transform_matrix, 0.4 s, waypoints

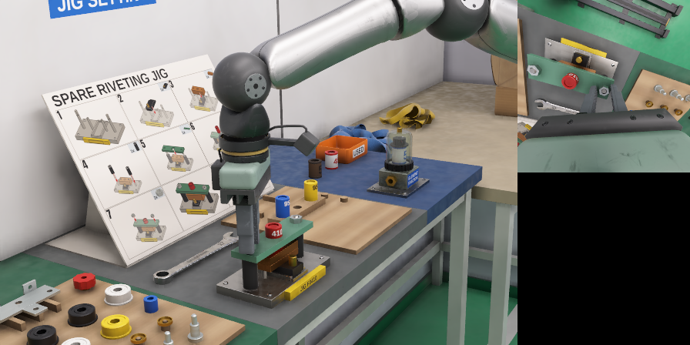R 456 555 86, 0 0 -100, -38 92 0, 25. Camera -113 1349 495, 54 -78 -30, -83 -56 -4
matrix: -0.925 -0.380 0.002 0.456 -0.380 0.925 -0.001 0.555 -0.002 -0.002 -1.000 0.086; gripper: 0.025

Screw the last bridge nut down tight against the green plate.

matrix: -0.919 -0.395 0.003 0.456 -0.395 0.919 -0.001 0.555 -0.002 -0.002 -1.000 0.086; gripper: 0.000
